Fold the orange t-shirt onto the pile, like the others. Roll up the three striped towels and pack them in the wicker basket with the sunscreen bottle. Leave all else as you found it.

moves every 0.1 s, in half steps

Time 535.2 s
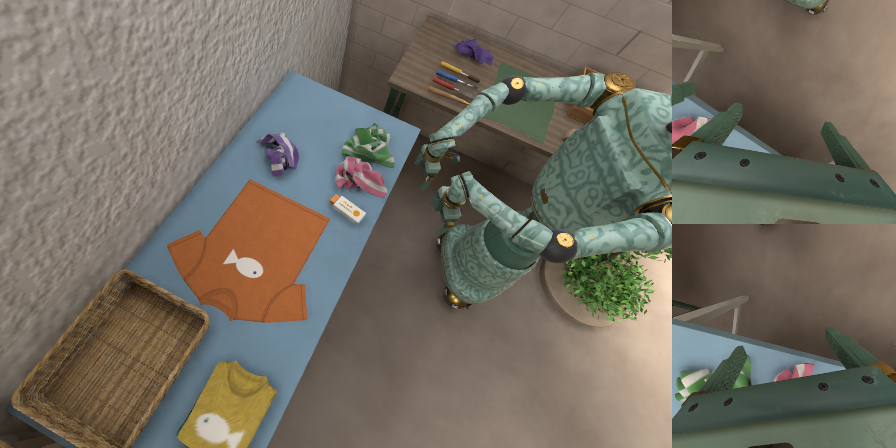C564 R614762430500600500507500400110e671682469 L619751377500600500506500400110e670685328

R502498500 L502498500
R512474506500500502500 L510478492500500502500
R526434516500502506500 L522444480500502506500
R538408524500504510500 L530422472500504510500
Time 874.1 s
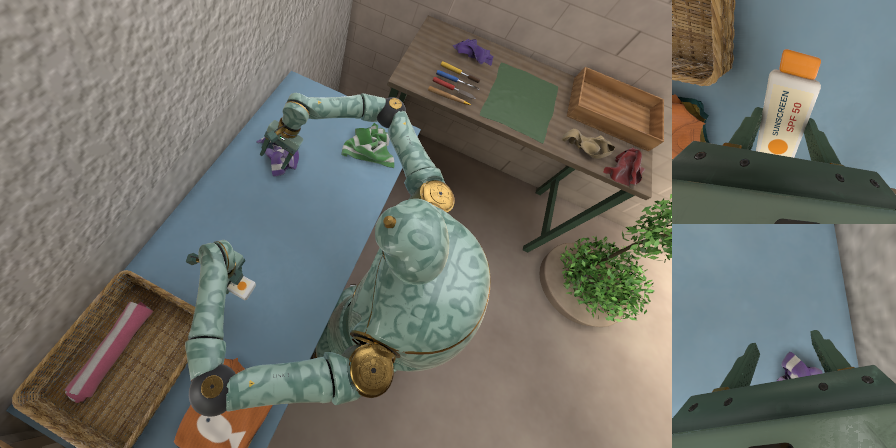C564 R471733417462590477413474541072e564686436 L446749313501600500545500589058e460685244

L416498450500498502500
L418498450
L418498450500498502500
L418498452
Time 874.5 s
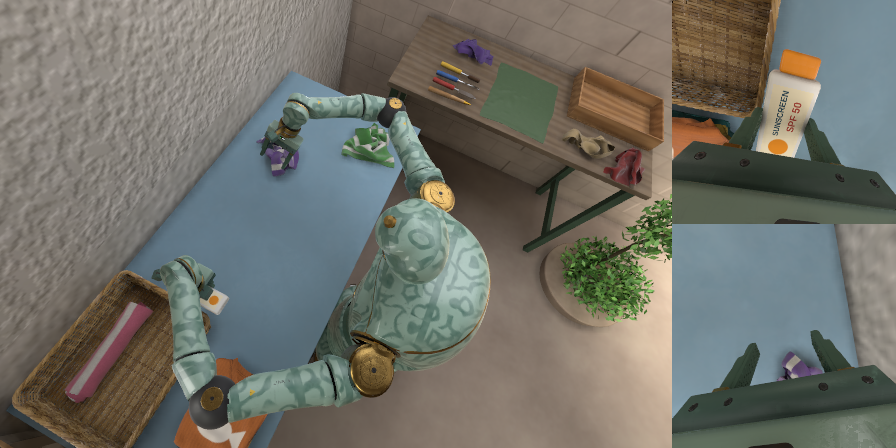C564 R471733417462590477413474541072e564686436 L428749302500600500544499590058e461685238

L426508458502498500500
L436522464504498498500
L438528468504500498500
L438526468504500500500
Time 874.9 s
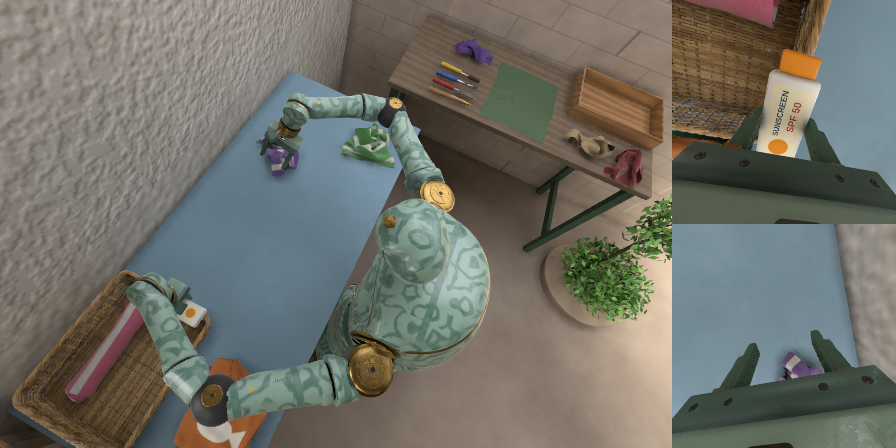C564 R471733417462590477413474541072e564686436 L413754293502600503544496590058e460688239

L440526468506500500500
L444524470506500500500
L466514482
hold
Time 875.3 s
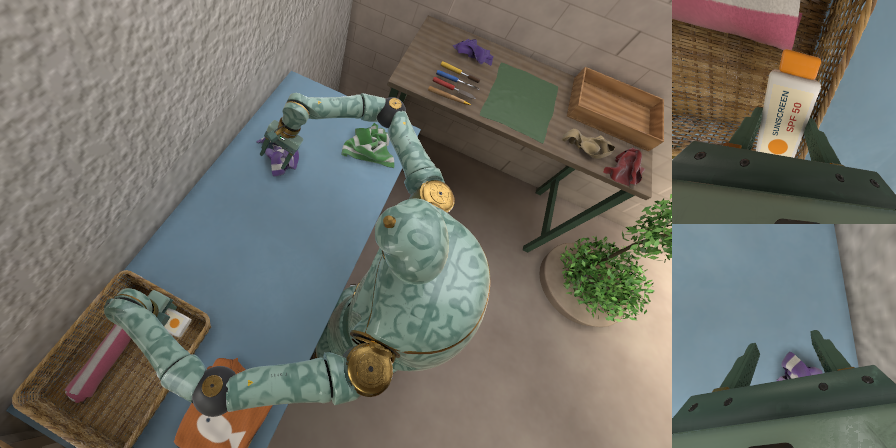C564 R471734417462590477413474541072e564686436 L403759288503600506543493590058e459692243

hold
hold
hold
hold
L504520500
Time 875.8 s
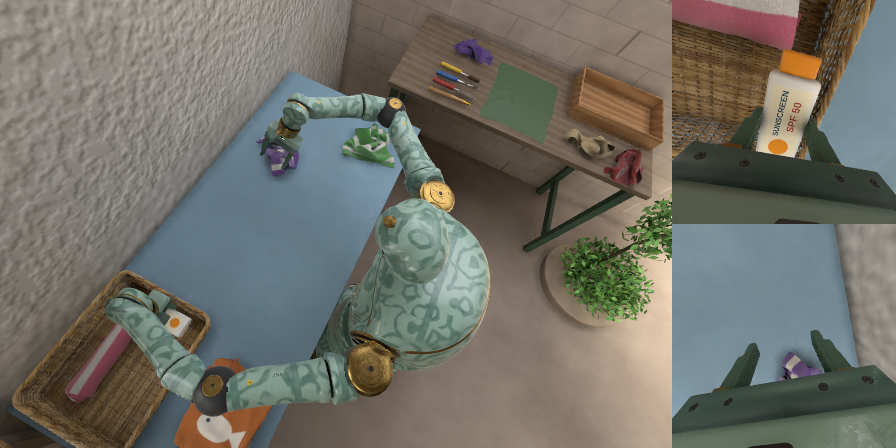C564 R471733417462590477413474541072e564686436 L403759288502600506543493590058e459692243

L506540498
L504548494
L504548494
L506548494
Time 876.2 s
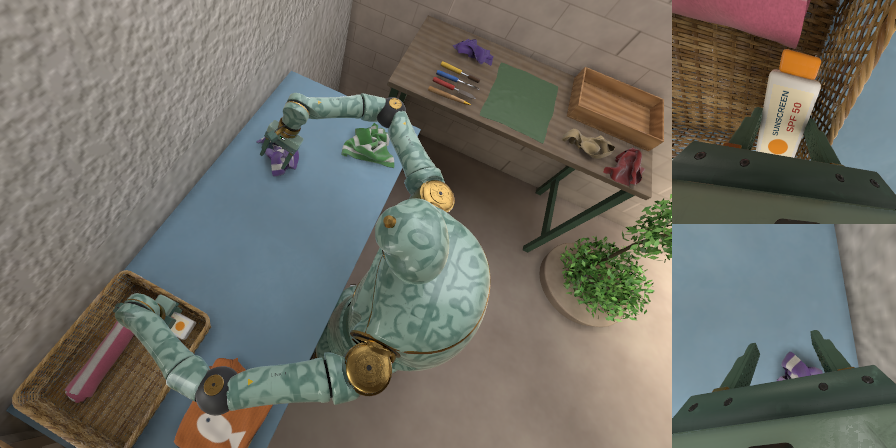C564 R471734417462590477413474541072e564686436 L404770287503600506544493590058e460698243

L506546496
L504536498500500500500
L502526500
L502522500498500502500
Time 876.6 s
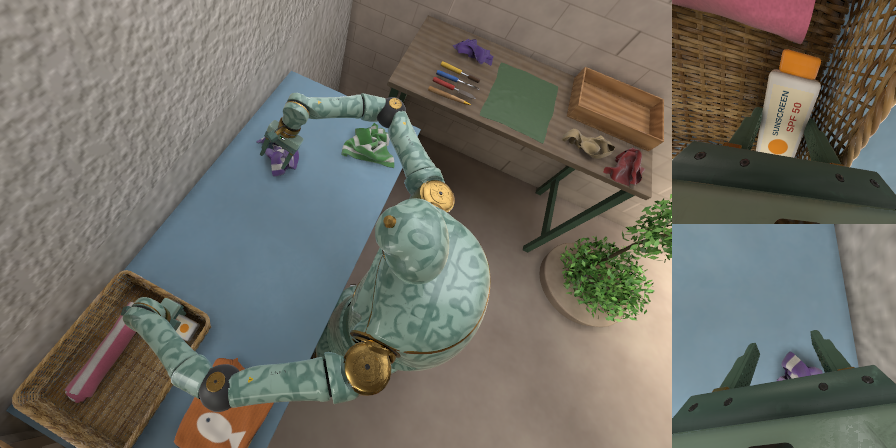C564 R471734417462590477413474541072e564686436 L404778287503600506543494590058e460703244

L502520498
L502510498
hold
L500498500
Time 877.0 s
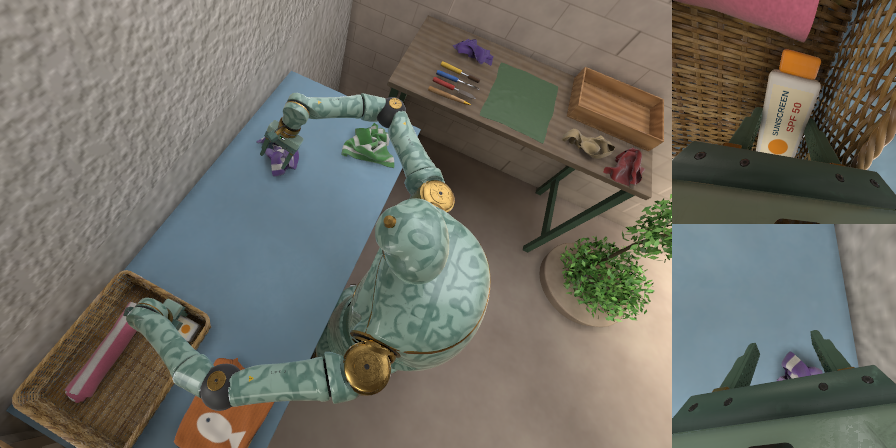C564 R471733417462590477413474541072e564686436 L405781287502600505544495590058e460704244

hold
hold
L502502500498500500500
L502506500496500502500
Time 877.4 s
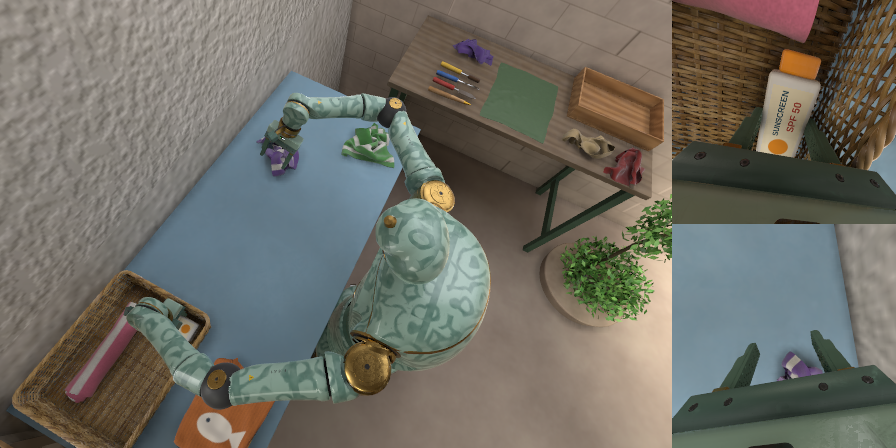C564 R471733417462590477413474541072e564686436 L404781287501600504543496590058e460704245

hold
hold
hold
L502502500502500498510
L500500498502500498507
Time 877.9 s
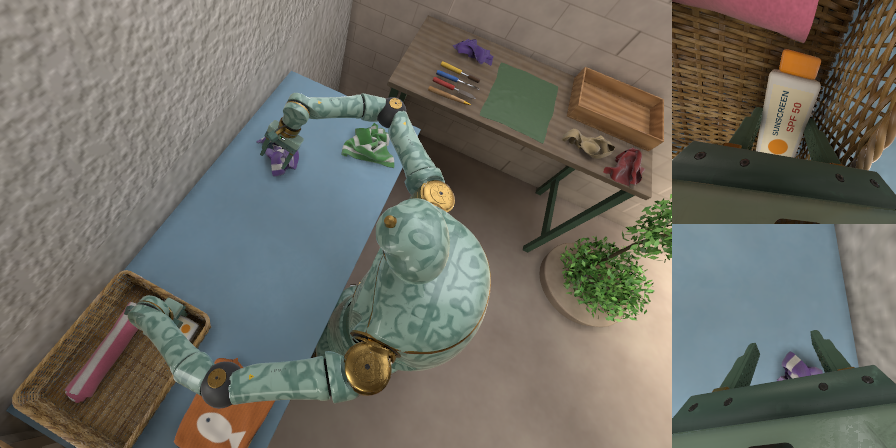C564 R471734417462590477413474541072e564686436 L404781287501600503543497590066e460704246

L500500498500500500500
L502494498
L502478498
L500464498
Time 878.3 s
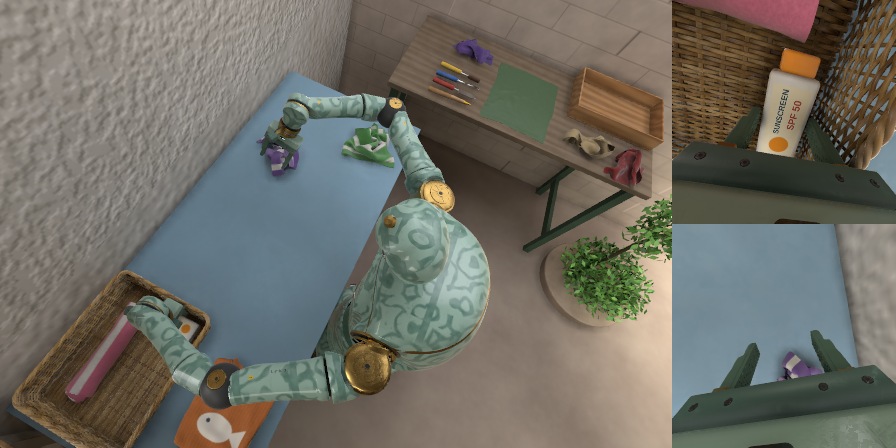C564 R471733417462590477413474541072e564686436 L405779287501600503543497590065e460703245

L498456498
L500456496
L504452498
L508448502498500500500
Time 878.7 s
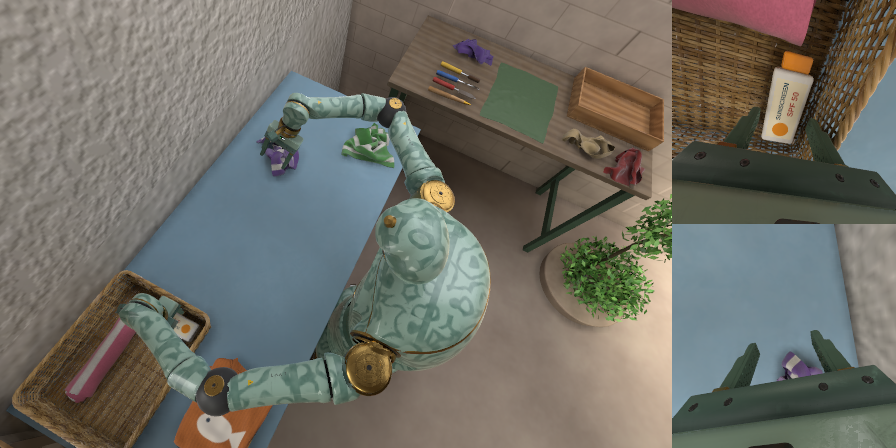C564 R471734417462590477413474541072e564686436 L404769286501600503543497590065e460698242

L508446502
L508448500496500502500
L508448500
L508450502498500500500
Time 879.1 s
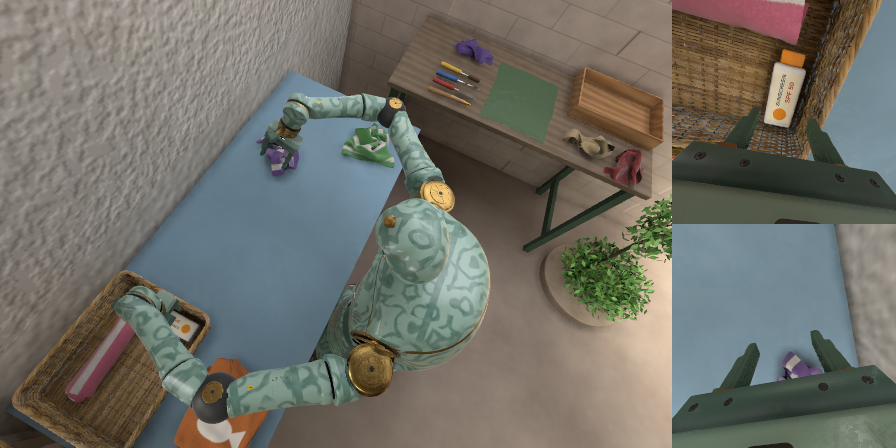C564 R471734417462590477413474541072e564686436 L406758287500600501543499590065e460691240

L506468502
hold
hold
hold
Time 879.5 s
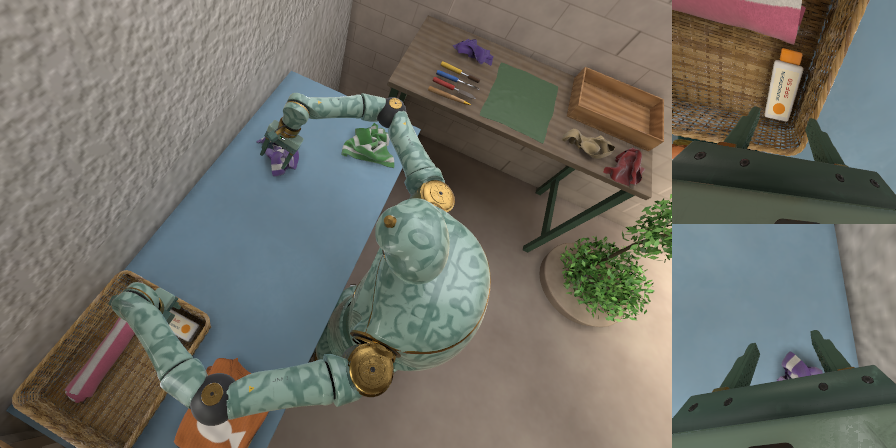C564 R471734417462590477413474541072e564686436 L407754287500600500543500590065e460689239

hold
B500495500
B499485500
B499474500
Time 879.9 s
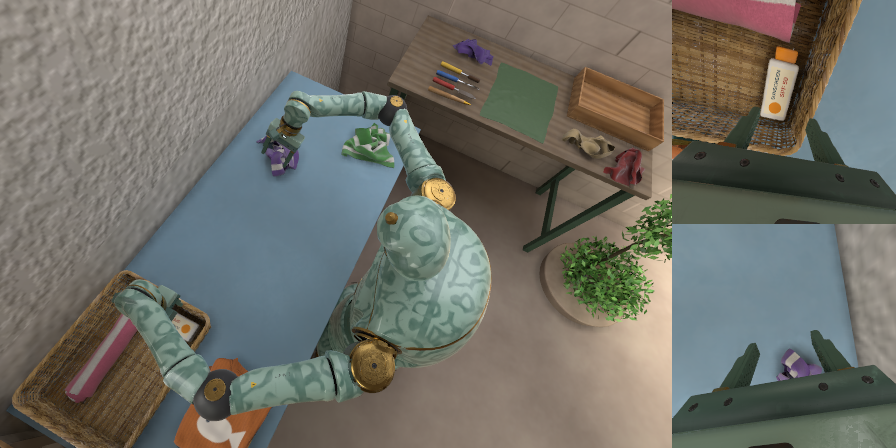C564 R473733420463590477413474541072e566686438 L409754290500600500543499590065e461689242

B499465500
B498457500
B497450500
B497446500
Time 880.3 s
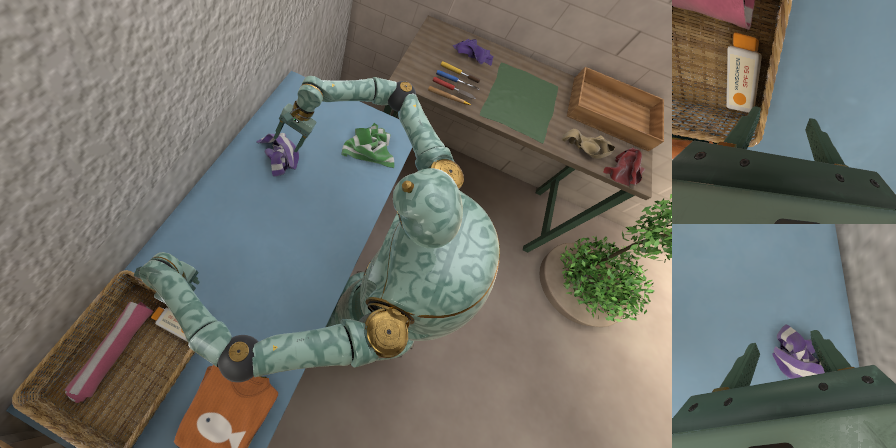C564 R483733438462590477413474541072e575686454 L418754308500600500543500590065e470689258

B498444500
B498445500
B497447500
B497451500
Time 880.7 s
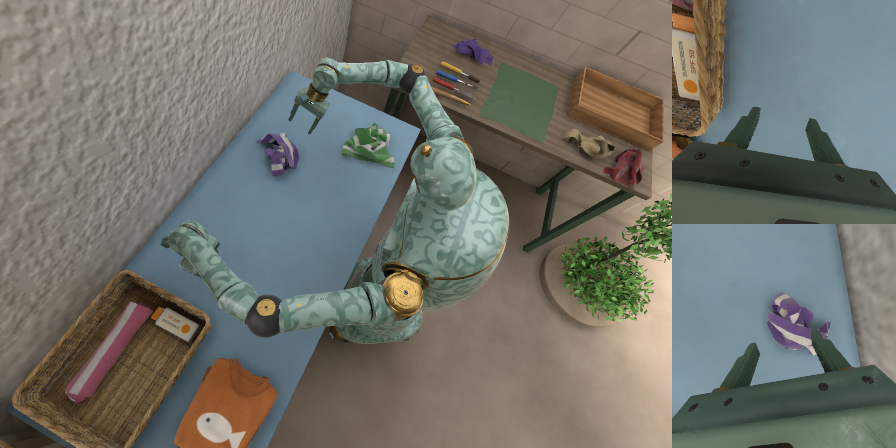C564 R494734460462590476413474541072e586686476 L430754330500600500543500590065e482689280

B498457499
B499466499
B499476500
L498500494500500500500 B499486500
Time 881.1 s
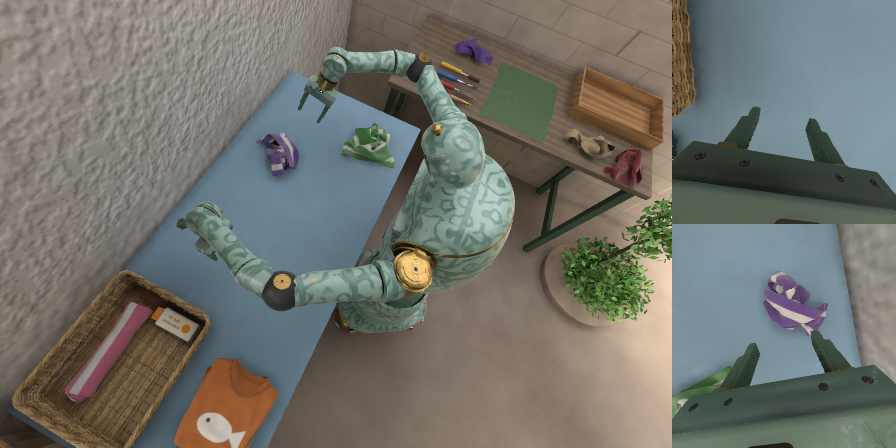C564 R501734472462590476413474542072e594686489 L436754342500600500544500590065e489689293

hold
hold
hold
L502500500
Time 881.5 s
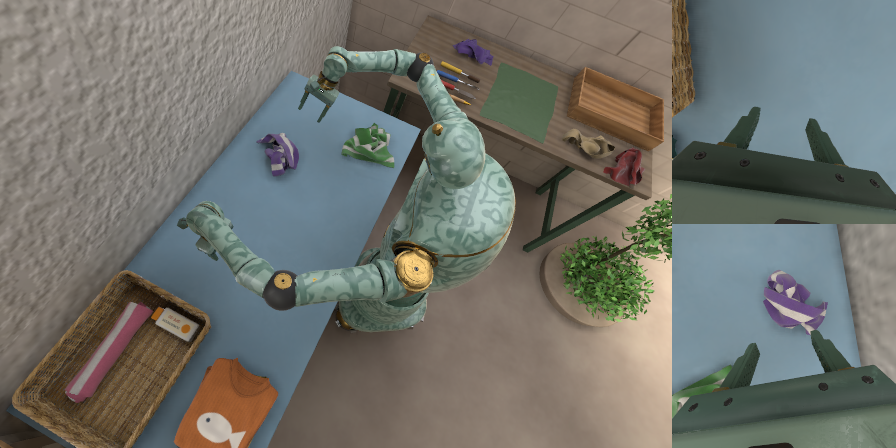C564 R501734472462590477413474542072e594686491 L436754342500600500544500590065e490689295

hold
hold
hold
R514496496492498502500 L524496532512502506497
